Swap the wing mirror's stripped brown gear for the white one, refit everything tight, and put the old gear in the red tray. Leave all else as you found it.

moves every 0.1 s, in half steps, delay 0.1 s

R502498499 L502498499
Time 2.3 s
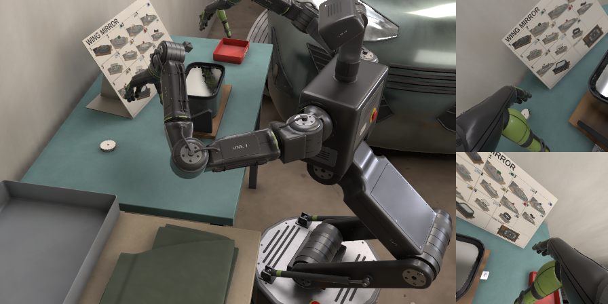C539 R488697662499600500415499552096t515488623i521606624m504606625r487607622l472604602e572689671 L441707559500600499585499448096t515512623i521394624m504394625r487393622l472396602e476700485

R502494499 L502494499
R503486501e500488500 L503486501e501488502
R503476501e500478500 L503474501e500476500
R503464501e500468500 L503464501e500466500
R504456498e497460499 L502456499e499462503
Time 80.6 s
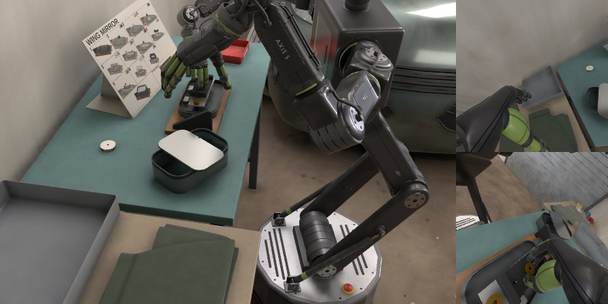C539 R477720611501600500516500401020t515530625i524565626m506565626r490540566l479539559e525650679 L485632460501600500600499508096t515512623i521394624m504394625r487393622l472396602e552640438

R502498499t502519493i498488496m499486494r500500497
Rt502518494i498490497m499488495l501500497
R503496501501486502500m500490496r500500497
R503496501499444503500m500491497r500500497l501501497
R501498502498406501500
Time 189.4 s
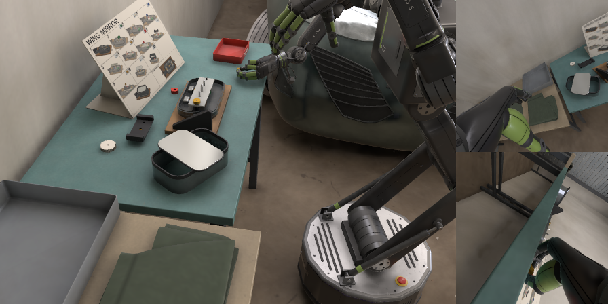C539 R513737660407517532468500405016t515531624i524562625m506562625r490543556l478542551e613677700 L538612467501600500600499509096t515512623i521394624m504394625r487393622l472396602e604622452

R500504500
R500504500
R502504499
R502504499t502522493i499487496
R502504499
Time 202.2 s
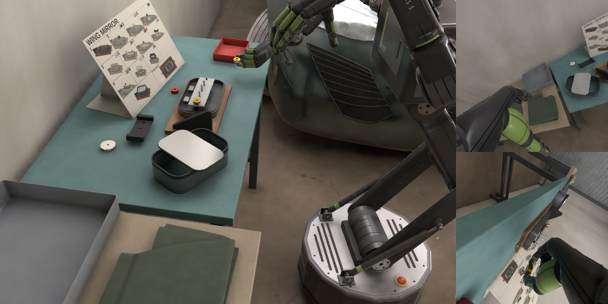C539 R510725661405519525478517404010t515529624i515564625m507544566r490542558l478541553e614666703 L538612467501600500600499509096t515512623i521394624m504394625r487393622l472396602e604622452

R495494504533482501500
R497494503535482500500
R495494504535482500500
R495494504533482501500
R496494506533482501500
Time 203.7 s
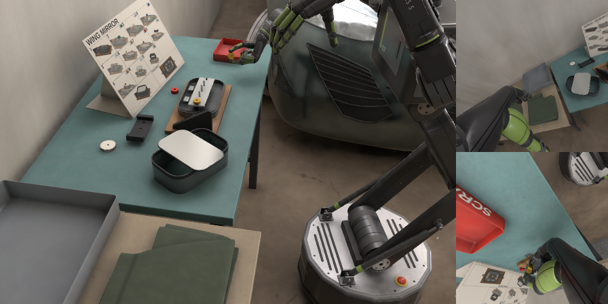C539 R504723664401512489516590460010t515529624i515564625m507544566r490542558l478541553e611664703 L538611467501600500600499509096t515512623i521394624m504394625r487393622l472396602e604622452

R495494504534484498500
R495496504534484498500
R493496503532486499500
R496496502520492500500
R500496500506498499500
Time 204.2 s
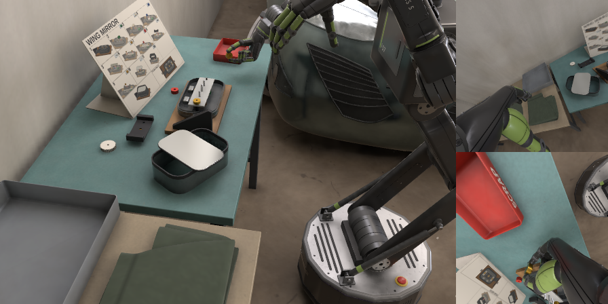C539 R502723664404520479522597493010t515529624i515564625m507544566r490542558l478541553e608665702 L538611467501600500600499509096t515512623i521394624m504394625r487393622l472396602e604622452

hold
R502498499500500500500t501507498i500495499
R502498499503498501500
R498498501515494500500
R495498502527488497500
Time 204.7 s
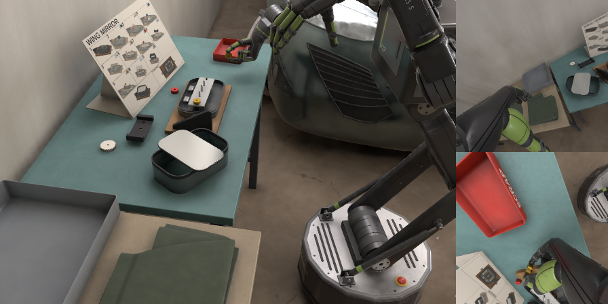C539 R502723664405521479522598497010t515530624i515565625m507544566r490542558l478541553e608666702 L538611467501600500600499509096t515512623i521394624m504394625r487393622l472396602e604622452

R493498503533486496500
R493496505535486495500
R495498502535486495500
R495498502535486495500
R495500502535486495500
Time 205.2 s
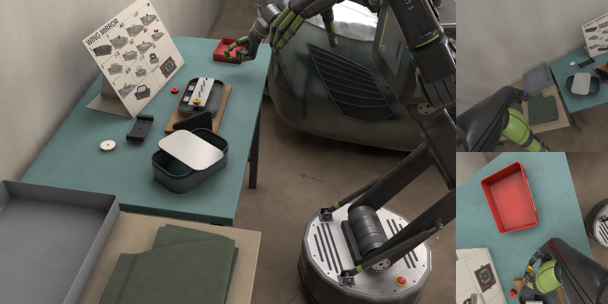C539 R500723665408531474524593528010t515530624i515565625m507544566r490542558l478541553e604668700 L538612467501600500600499509096t515512623i521394624m504394625r487393622l472396602e604622452

R493498503537488495500
R492500501536490493500
R492500501536490493500i501493498
R494502501535490491500t501505499m500500499
R494500501535490491500t501506498
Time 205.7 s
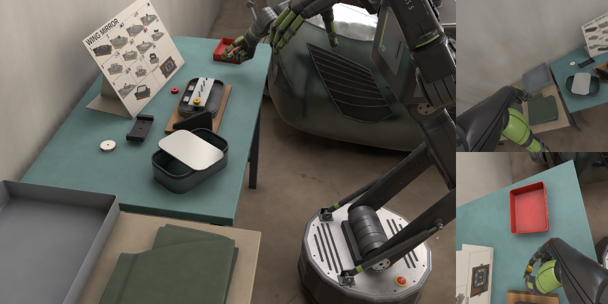C539 R498724666414545477524576560010t515530624i515565625m507544566r490542558l478541553e598672697 L538612467501600500600499509096t515512623i521394624m504394625r487393622l472396602e604622452

R494502501535492491500t501506499i501494499r500501499
R494502501535492491500
R494502501535494491500
R491502500537496490500
R491504500536496488500
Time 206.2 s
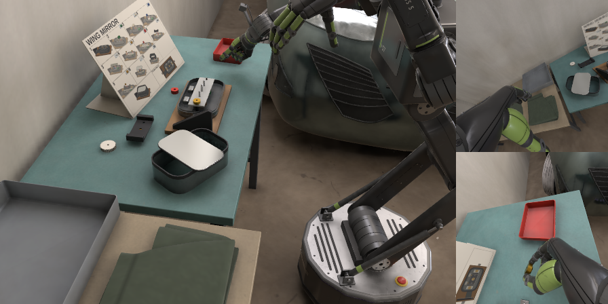C539 R496726667420559488524550583010t515529624i515565626m507544565r490543557l478541552e590676692 L538611467501600500600499509096t515512623i521394624m504394625r487393622l472396602e604622452

R493504499536498486500t500507498i501492498
R494504501536500486500t500506498i501494498
R493504499536502488500t500507498i501493498
R495508498534504487500t501506499i501494499e457502462
R495512498530506489500e457494462
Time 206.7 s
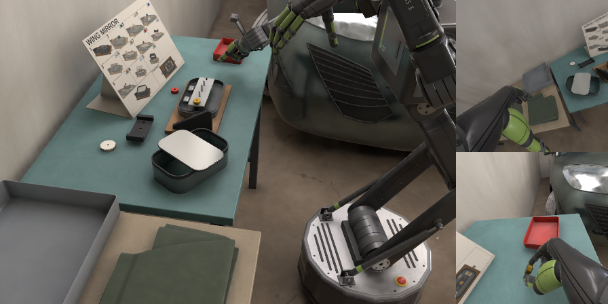C539 R494728667428569509527516595010t515529624i515564625m507544565r490543557l478541552e581680684 L538612467501600500600499509096t515512623i521394624m504394625r487393622l472396602e604622452

R496518500519504494500e468492473
R500526500e482494484
R503526501502500499500e489498490
R503522501e491498491
R503518501e492498492
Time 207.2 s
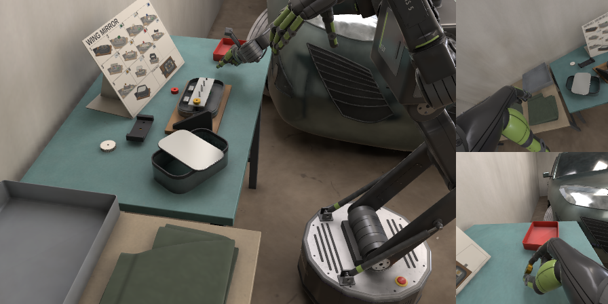C539 R493734667433571521530500595010t515529624i515565626m507544565r490543557l478541552e573678678 L538612467501600500600499509096t515512623i521394624m504394625r487393622l472396602e604622452

R503512501e493496494
Re497500497
hold
hold
hold
hold
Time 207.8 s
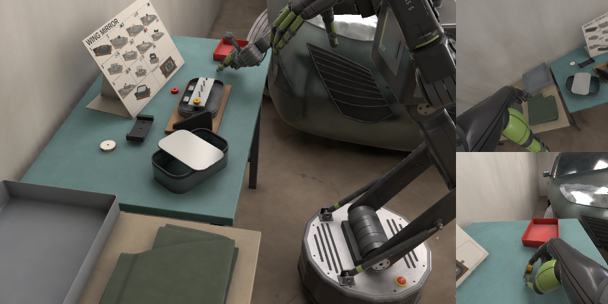C539 R493737667433571521530500595010t515529624i515565626m507544565r490543557l478541552e572678677 L538612467501600500600499509096t515512623i521394624m504394625r487393622l472396602e604622452

hold
R501502502
R501504502e494494496
R502504499e490492493
R502502499e494492496
R502504499
R502504499
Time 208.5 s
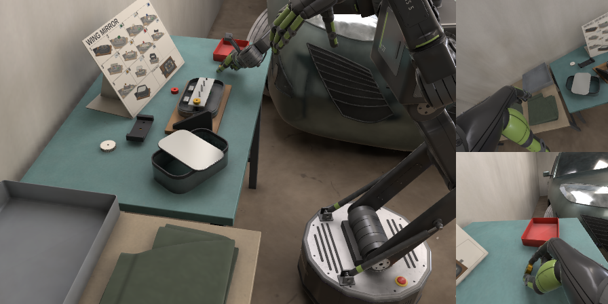C539 R493738668433571521530500595010t515529624i515565626m507544565r490543557l478541552e571676676 L538611467501600500600499509096t515512623i521394624m504394625r487393622l472396602e604622452

R503504501
R503504501
R503504501
R502504499e493496494
R503506501e490492493
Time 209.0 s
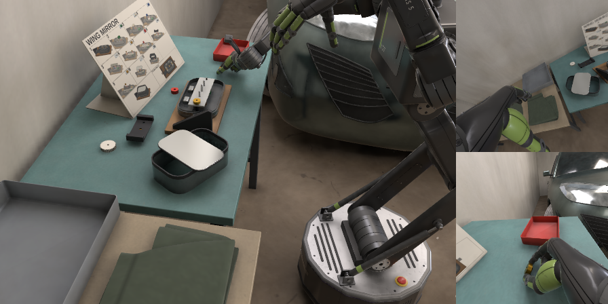C539 R493740667433571521530500595010t515529624i516564626m507544565r490543557l478541552e571677676 L538612467501600500600499509096t515512623i521394624m504394625r487393622l472396602e604622452

R501504502e493494494
R501498502t501507498e499502498
Ri501492498
hold
R503498501t500507498m500501499l500500499
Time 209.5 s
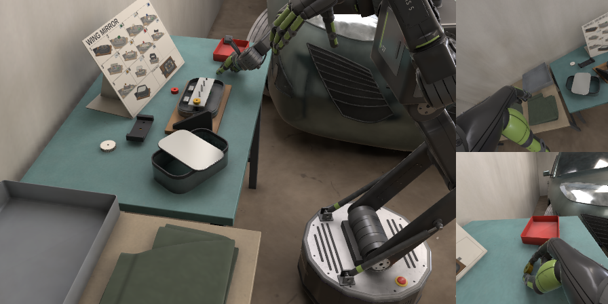C539 R493740667433571521530500595010t516530624i516564626m507544565r490543557l478541552e570676675 L538612467501600500600499509096t515512623i521394624m504394625r487393622l472396602e604622452

Rr500500499
hold
Rt500506498i500494498
Rt500502499i500498499
Rt500499500i500501500r500500501
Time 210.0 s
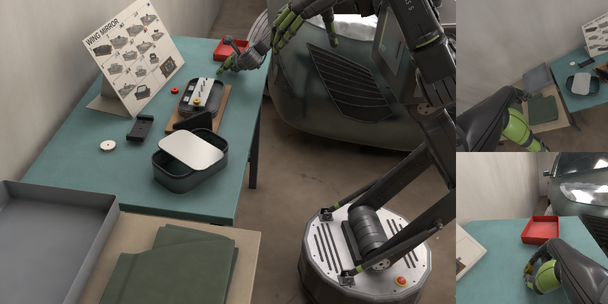C539 R493740667433571521530500595010t516529624i515564626m507545564r490542557l478541551e571676675 L538612467501600500600499509096t515512623i521394624m504394625r487393622l472396602e604622452

Rt500497500i500503500
Rt500497500i500504500
hold
Rt500496500i500505500m500499504r500500502l501499502
Rt500496500i500504500m500500506l501498505
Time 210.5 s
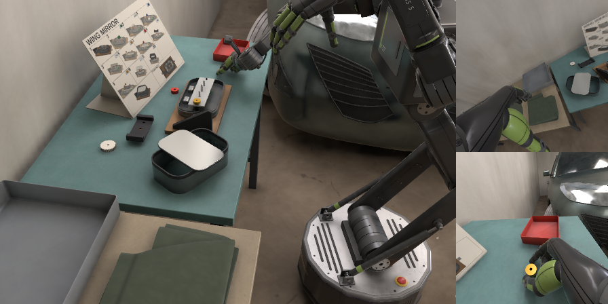C539 R493740667433571521530500595016t515526624i515568625m507545564r490542558l478541551e571676675 L538612467501600500600499509096t515512623i521394624m504394625r487393622l472396602e605622452

Rm500500506r500497504
Rm500500506r500498504
Rm500499505r500498504l500500502
Rt500499501r500500502l500500502
Rr500500502
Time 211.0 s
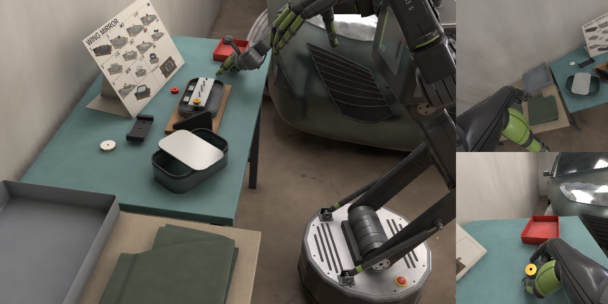C539 R493740667433571521530500595021t515522624i515572625m507544573r490540563l479539557e571676675 L538612467501600500600499509096t515512623i521394624m504394625r487393622l472396602e605622452

Rr500500502l500500502
hold
R501496502
R501482502r500500501
R502466499
R505452496498504496500
R507444490495510489500t500496500i500504500
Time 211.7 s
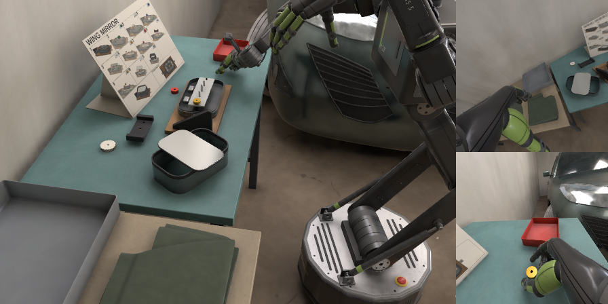C539 R493737667433571521530500595022t515521625i515572625m507543574r490540566l478539559e571674676 L538612467501600500600499509096t515512623i521394624m504394625r487393622l472396602e604622452

R514442478489522474500t500488500i500512500e474468481
R521444464483532462500e459460461
R526442456477540453500e451448447
R528444455472542451500e453442444
R527448457470540456500e461446447
